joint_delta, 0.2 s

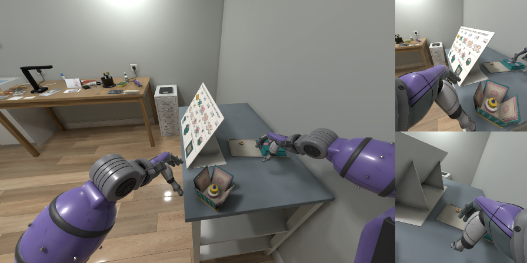R joints 5 73 10 106 53 -37 49, 490 -433 107, 23 25 -94, 92 -36 13, 56, tips 15 10 125, 23 82 125, 6 81 125, -10 40 66. L joints 61 21 -46 117 34 -75 59, 465 -72 146, -12 -52 -85, -98 22 0, 96, tips 15 12 123, 21 -105 124, 4 -106 126, -13 -107 122. Torso joints 426. Base. Camera 170 -29 543, 76 -27 -60, -34 -94 0

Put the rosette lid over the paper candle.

R706503331378523473419488t500508500i500495500m500495500r500500500 L500500500500501501500500t500500500i500500500m500500500r500501500 B500500500
